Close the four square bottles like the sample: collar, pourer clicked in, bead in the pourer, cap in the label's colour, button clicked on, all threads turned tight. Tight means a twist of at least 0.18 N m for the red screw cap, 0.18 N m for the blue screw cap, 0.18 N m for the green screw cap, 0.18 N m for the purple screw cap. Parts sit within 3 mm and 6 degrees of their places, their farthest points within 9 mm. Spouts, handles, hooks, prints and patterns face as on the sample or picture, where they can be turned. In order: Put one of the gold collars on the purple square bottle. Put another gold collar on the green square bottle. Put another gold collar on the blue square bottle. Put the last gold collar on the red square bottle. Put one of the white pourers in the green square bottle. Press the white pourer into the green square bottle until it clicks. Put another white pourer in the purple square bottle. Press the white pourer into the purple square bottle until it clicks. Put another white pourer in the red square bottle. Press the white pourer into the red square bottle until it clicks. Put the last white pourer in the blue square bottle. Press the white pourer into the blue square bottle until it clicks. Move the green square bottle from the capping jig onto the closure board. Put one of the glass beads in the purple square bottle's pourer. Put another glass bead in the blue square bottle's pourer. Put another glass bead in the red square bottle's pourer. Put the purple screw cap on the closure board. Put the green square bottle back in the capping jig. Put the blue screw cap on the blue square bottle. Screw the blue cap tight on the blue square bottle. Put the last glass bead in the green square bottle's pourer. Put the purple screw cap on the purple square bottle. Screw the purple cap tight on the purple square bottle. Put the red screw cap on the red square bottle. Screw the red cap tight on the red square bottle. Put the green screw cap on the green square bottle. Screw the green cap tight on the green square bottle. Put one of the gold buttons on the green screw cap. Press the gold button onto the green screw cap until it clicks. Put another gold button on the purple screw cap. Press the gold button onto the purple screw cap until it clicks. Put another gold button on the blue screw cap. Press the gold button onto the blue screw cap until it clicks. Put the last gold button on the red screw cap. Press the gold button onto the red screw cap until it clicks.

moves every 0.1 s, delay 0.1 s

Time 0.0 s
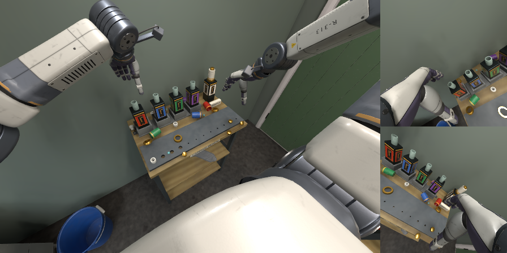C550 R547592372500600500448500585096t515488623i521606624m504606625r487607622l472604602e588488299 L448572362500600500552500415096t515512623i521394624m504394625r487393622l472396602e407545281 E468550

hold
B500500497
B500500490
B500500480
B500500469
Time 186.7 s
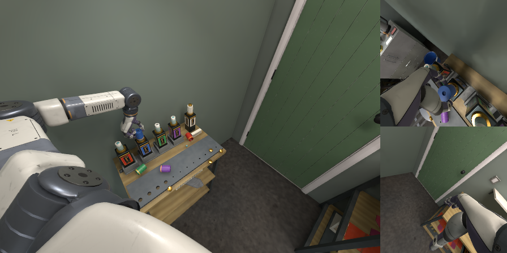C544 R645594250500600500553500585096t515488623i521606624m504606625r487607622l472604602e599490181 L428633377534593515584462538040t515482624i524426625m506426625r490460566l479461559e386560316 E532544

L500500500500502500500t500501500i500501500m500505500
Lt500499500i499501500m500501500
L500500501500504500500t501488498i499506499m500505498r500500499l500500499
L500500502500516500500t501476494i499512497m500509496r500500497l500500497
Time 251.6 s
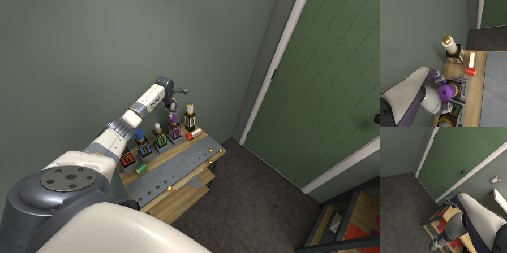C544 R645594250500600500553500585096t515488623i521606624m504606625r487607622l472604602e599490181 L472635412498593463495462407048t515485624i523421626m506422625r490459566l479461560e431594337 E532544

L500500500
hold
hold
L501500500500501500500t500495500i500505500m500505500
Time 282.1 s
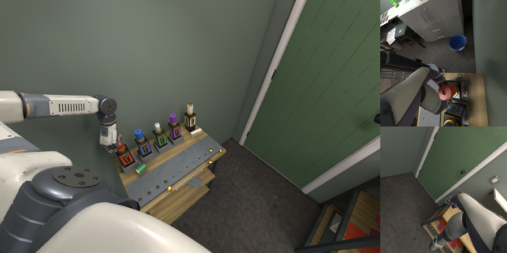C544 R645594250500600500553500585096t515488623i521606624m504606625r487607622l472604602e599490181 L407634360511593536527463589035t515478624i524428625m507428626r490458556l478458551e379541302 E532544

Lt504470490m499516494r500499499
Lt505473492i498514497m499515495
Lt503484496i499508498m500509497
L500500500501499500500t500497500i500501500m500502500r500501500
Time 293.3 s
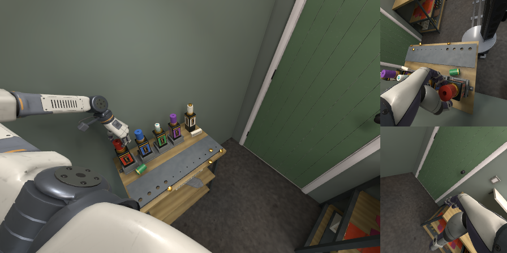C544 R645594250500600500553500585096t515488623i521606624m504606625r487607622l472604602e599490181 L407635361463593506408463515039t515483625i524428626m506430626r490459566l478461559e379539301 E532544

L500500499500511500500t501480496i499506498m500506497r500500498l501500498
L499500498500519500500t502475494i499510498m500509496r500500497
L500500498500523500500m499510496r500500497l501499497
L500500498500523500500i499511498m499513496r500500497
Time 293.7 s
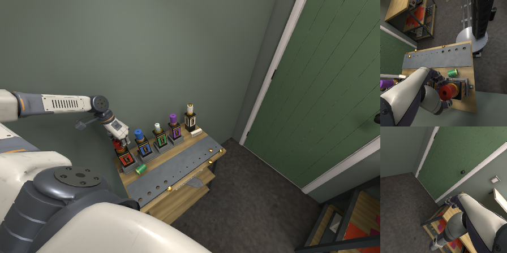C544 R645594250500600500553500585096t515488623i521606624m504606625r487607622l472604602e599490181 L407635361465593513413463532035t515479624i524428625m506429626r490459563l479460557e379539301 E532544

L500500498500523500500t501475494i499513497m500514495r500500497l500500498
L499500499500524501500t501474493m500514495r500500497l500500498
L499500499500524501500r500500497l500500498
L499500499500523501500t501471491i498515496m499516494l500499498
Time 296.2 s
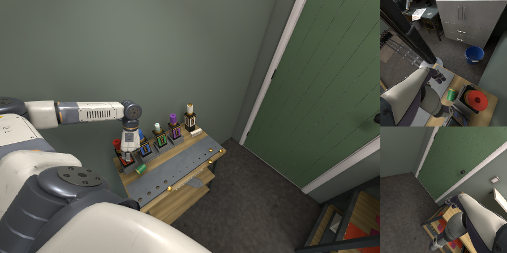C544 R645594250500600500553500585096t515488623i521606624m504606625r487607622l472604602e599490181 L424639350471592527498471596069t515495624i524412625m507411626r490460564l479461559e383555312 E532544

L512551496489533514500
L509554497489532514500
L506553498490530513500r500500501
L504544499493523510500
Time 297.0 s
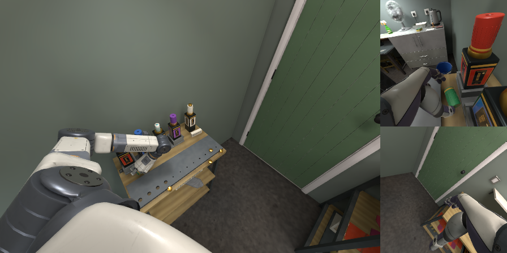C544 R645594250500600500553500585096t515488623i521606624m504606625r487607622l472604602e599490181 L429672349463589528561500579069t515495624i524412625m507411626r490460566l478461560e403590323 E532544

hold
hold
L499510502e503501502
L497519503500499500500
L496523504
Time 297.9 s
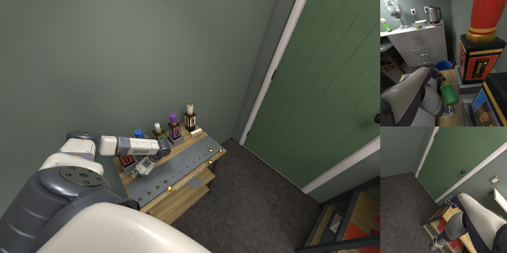C544 R645594250500600500553500585096t515488623i521606624m504606625r487607622l472604602e599490181 L428681350463589528560500580069t515495624i524412625m507411626r490460566l478461560e407594323 E532544

hold
hold
Lt500495500i500505500m500505500
hold
Li500505500m500505500
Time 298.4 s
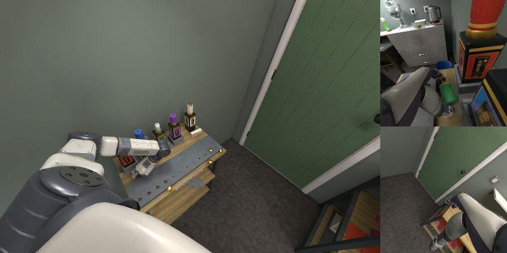C544 R645594250500600500553500585096t515488623i521606624m504606625r487607622l472604602e599490181 L427682351463589528560500580066t515494624i524413625m507412626r490460566l478461560e407595323 E532544

Lt500496500i500505500m500505500
Lt500496500i500505500m500505500
Lt500496500i500505500m500505500
Li500501500m500502500
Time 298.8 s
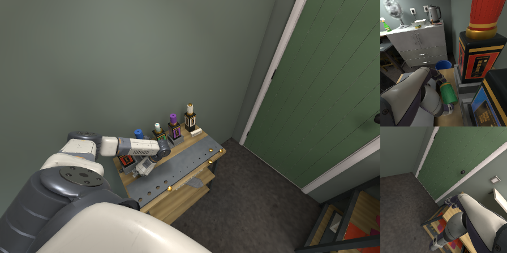C544 R645594250500600500553500585096t515488623i521606624m504606625r487607622l472604602e599490181 L427682351463589528560500580056t515490624i524419625m507419626r490460566l478461560e407595323 E532544

Lt500488499i500504500m500505499r500499498l501500498
Lt501479497i499508499m499508497r500500497l501500497
Lt501477497i499510499m499510497
Lt501477496i499513498m500512497r500500497l501500497
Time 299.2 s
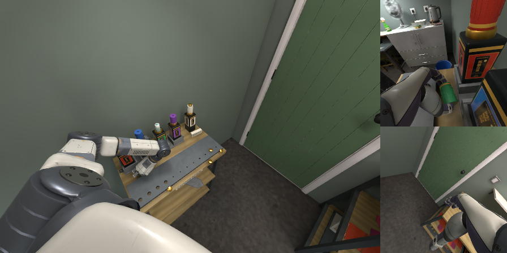C544 R645594250500600500553500585096t515488623i521606624m504606625r487607622l472604602e599490181 L427682351463589528560500580053t515488624i523420625m506420625r491460564l479461558e407595323 E532544

Lr500500497
Ll500500498
Lr499500497l500500498
hold
Lm499511498r500499497l500499498
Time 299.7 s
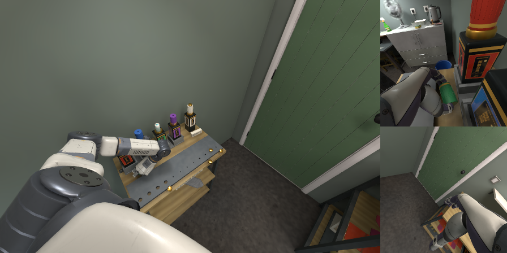C544 R645594250500600500553500585096t515488623i521606624m504606625r487607622l472604602e599490181 L427682351463589528560500580052t515488624i523420625m507421625r490460560l479461554e407595323 E532544

L501496499
L502487498
L508481495500507500500t502477497r499499499l500499499
L517480490500520500500
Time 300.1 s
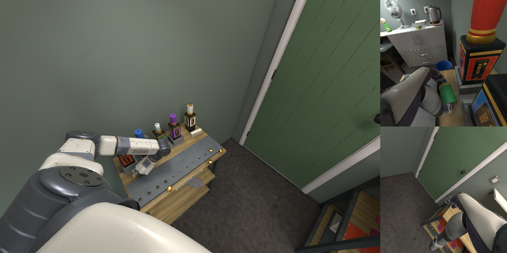C544 R645594250500600500553500585096t515488623i521606624m504606625r487607622l472604602e599490181 L428679350463589528561500579052t515488624i523420625m507421625r490459557l479460553e406594323 E532544

L523484487500530500500
L524489486500534500500r500499499l500499499
L523494487500535500500
L523497488500535500500
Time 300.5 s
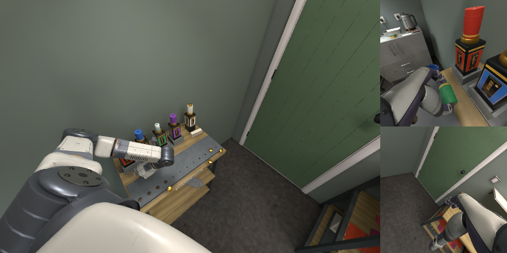C544 R645594250500600500553500585096t515488623i521606624m504606625r487607622l472604602e599490181 L438673345478589541588500547052t515488624i523421625m507421625r490458556l478458551e404591324 E532544

L524500488500535500500
L525503487500534500500
L522508489500528500500
L514513494500517500500
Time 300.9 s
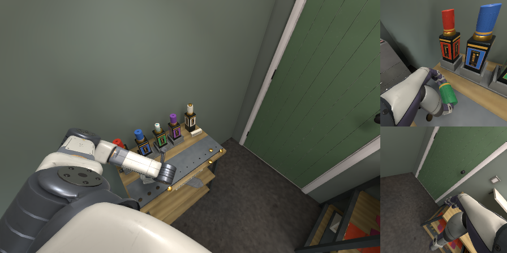C544 R645594250500600500553500585096t515488623i521606624m504606625r487607622l472604602e599490181 L449674340501589546600500499052t515488624i523421625m507421625r490458556l478458551e405592323 E532544

L506514498500508499500
L501511499500503499500
L499507500
hold
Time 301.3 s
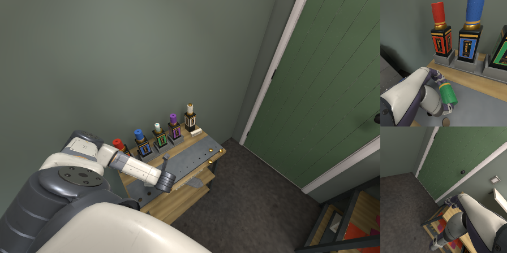C544 R645594250500600500553500585096t515488623i521606624m504606625r487607622l472604602e599490181 L451679339507589546599499488052t515488624i523421625m507421625r490458556l478458551e406595323 E532544

hold
hold
L500500500
Lt502482498i500509499m499508499r500499500
Lt500494500i500503500m500503500
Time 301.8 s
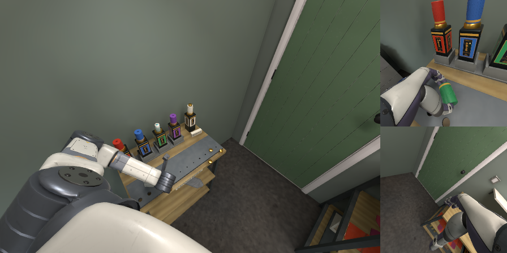C544 R645594250500600500553500585096t515488623i521606624m504606625r487607622l472604602e599490181 L451679339507589546599499488052t515488624i523421625m507421625r490458556l478458551e406595323 E532544

Lt500501500i500499500m500499500r500501500
Lt500503500i500497500m500497500r500501500
Lt500504500i500495500m500495500
Lt500507500i500492500m500492500r500500503l501502502
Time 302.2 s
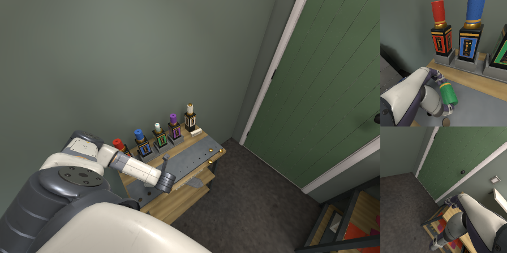C544 R645594250500600500553500585096t515488623i521606624m504606625r487607622l472604602e599490181 L451679339506589546599499488058t515491625i524418625m506418626r490458556l478458551e406595323 E532544

Lt500504500i500494500r500501504l500501502
Lt500501500i500497500m500497500r500501507l500502505
L500498500l500501504
L500488500r500500504
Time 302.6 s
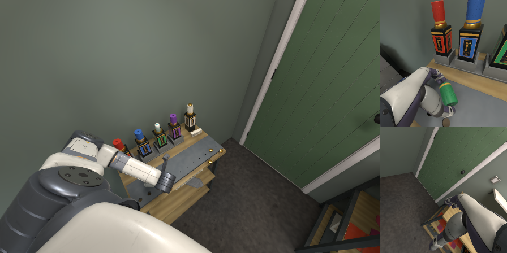C544 R645594250500600500553500585096t515488623i521606624m504606625r487607622l472604602e599490181 L451679339506589546599499488069t515495625i524412625m507411626r490460562l478460555e406595323 E532544

L501479500500497500500l501500502
L502482500499484498500r500500502
L505490501499471495500l500500502
L506496502499464493500l500500502
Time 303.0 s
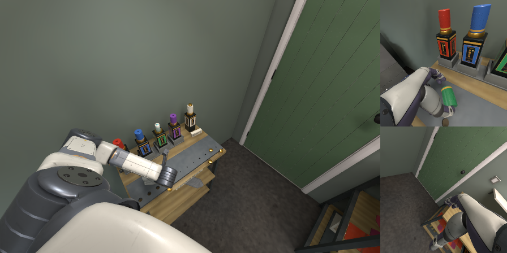C544 R645594250500600500553500585096t515488623i521606624m504606625r487607622l472604602e599490181 L452672339502589546600497502068t515495625i524412625m507412626r490460565l479461558e406593324 E532544

L506497502498463493500
L506498501498462493500
L505498501498463494500
L505499501498464493500
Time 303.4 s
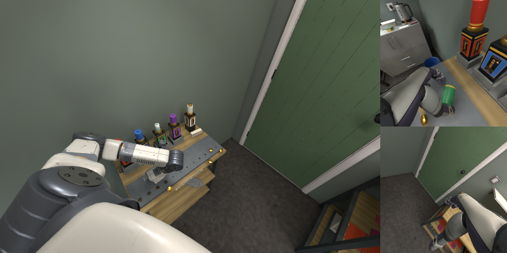C544 R645594250500600500553500585096t515488623i521606624m504606625r487607622l472604602e599490181 L453671340487590541584488553068t515495625i524412625m507412626r490460566l479461559e409596324 E532544

L505499502498463493500
L505499502498463493500
L505498502498464493500
L504499502499468494500
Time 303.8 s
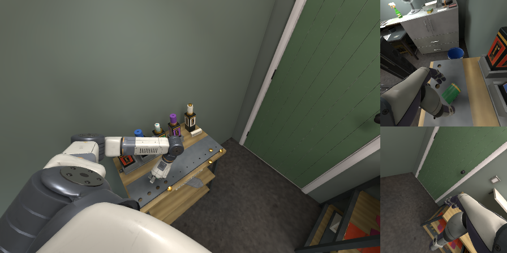C544 R645594250500600500553500585096t515488623i521606624m504606625r487607622l472604602e599490181 L455671340477593528544484589068t515495625i524412625m507412626r490460566l479461559e409597324 E532544

L504501502499473495500
L503501501499484497500
hold
hold
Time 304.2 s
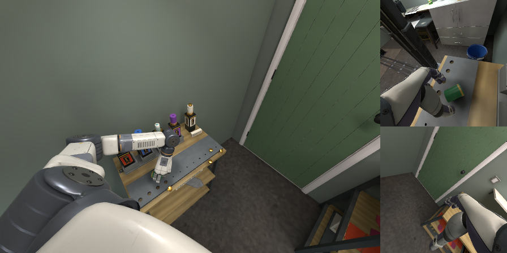C544 R645594250500600500553500585096t515488623i521606624m504606625r487607622l472604602e599490181 L457671340475595519512484598068t515495625i524412625m507412626r490460566l479461559e408597322 E532544

L500500500500500500500
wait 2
L499508500t500496500i500505500m500505500
L498515501
L498519501t500496500i500505500m500505500
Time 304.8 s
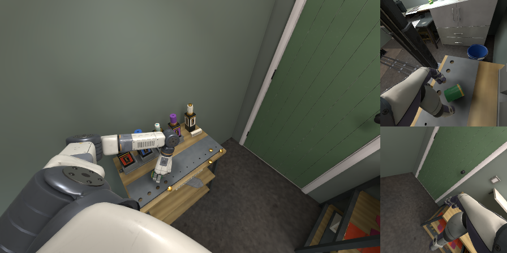C544 R645594250500600500553500585096t515488623i521606624m504606625r487607622l472604602e599490181 L457672340475595519512484598066t515494625i524413625m506413626r490460566l479461559e408597322 E532544

L498519502t500496500i500505500m500505500
L498516502t500496500
L499513501t500496500
L499509500t500498500i500502500m500502499
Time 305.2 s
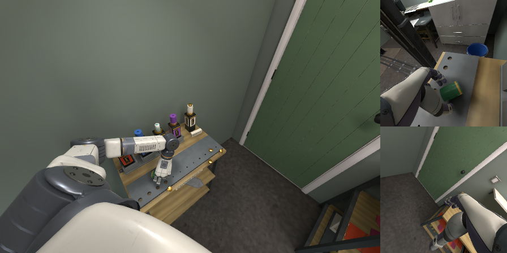C544 R645594250500600500553500585096t515488623i521606624m504606625r487607622l472604602e599490181 L456679341475595519512484598054t515489625i524420625m506420626r490460566l479461559e409600321 E532544

L499505500t500491499i500505499m500505498r500500498l500500499
Lt500499500i500499500m500499500r500500501l500501500
L500501500i500498500m500498501r500500501
hold
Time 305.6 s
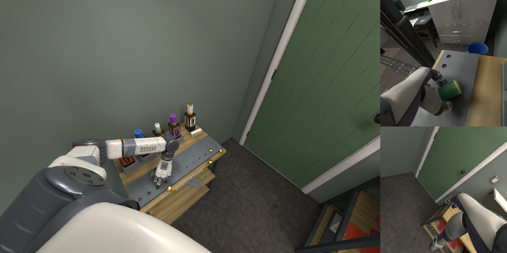C544 R645594250500600500553500585096t515488623i521606624m504606625r487607622l472604602e599490181 L455682341475595519512484598045t515483624i524423625m506423624r490460565l478461559e410601321 E532544

hold
hold
Lt500495500i500505500m500506500
hold
Lt500495500i500505500m500506500
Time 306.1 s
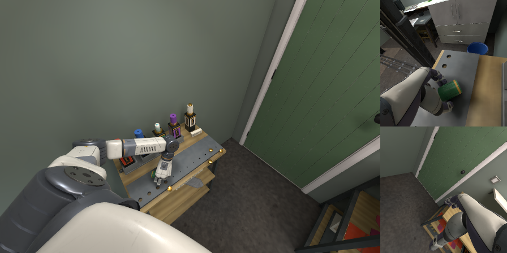C544 R645594250500600500553500585096t515488623i521606624m504606625r487607622l472604602e599490181 L455682341475595519512484598045t515483625i524423625m506424626r490460566l478461559e410601321 E532544

Lt500496500i500505500m500506500
Lt500496500i500505500m500506500
Lt500496500i500504500m500506500
Lt500500499i500505500m500500499
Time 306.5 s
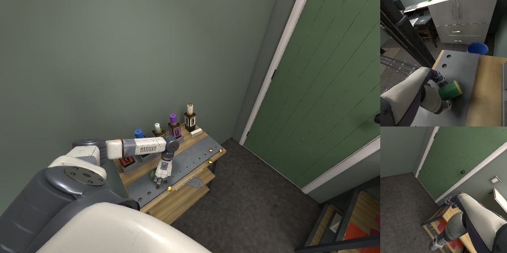C544 R645594250500600500553500585096t515488623i521606624m504606625r487607622l472604602e599490181 L455682341475595519512484598036t515480625i524429625m506430626r490460566l478461559e410601321 E532544

Lt500495499i500501500m500503499
Lt500486497i499504499m500507497r500500498l501499498
Lt501478495i499507498m499511497r500500497
L501494500501499499500t502477494i499510497m499512496r500500497l501499497
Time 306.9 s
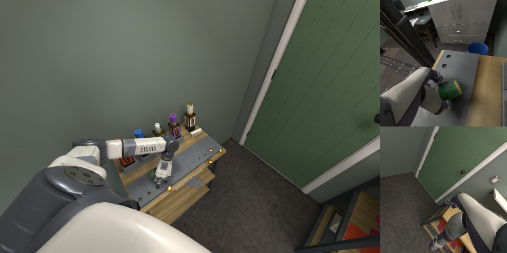C544 R645594250500600500553500585096t515488623i521606624m504606625r487607622l472604602e599490181 L455682341475595519512484598034t515479624i523430625m507430625r490460565l479461558e410601321 E532544

L502485500r500500497
L502472504505494496500r500500497l500500498
L501460513512486490500r500500497l500500498
L499455520518480484500r500500497l500500498
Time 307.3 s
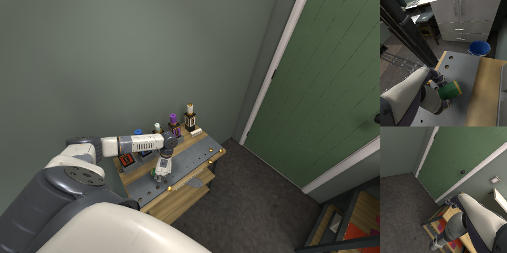C544 R645594250500600500553500585096t515488623i521606624m504606625r487607622l472604602e599490180 L456674342478595523505478597032t515478624i524430625m506430626r490460561l479460555e407598321 E532544

L499457522520477482500
L499461523521476481500r500499497l500499498
L499465523521476481500
L500467522521476481500
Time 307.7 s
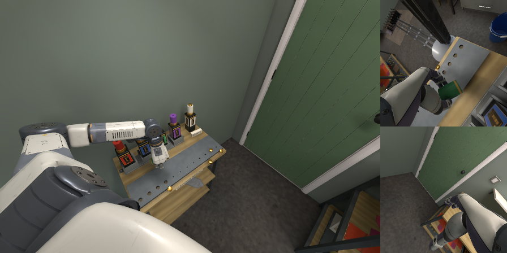C544 R645594250500600500553500585096t515488623i521606624m504606625r487607622l472604602e599490181 L456656352490589545466455583032t516478624i524430625m506430626r490459558l479460553e392579317 E532544

L500469522521476482500t501479495r499499498l500499498
L500471521521477482500
L500474520520479483500
L500477517517481484500
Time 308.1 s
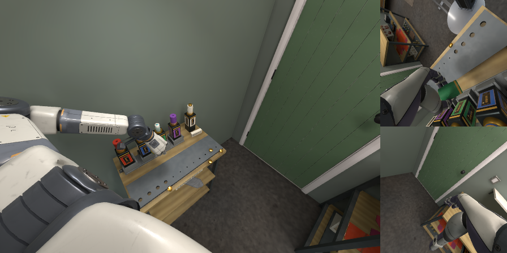C544 R645594250500600500553500585096t515488623i521606624m504606625r487607622l472604602e599490181 L456643362492574566431448550032t516478624i524430625m506431626r490458556l478458551e384555313 E532544

L500481515514485487500
L499483514513486488500
L499485514512486489500
L499484516513485488500
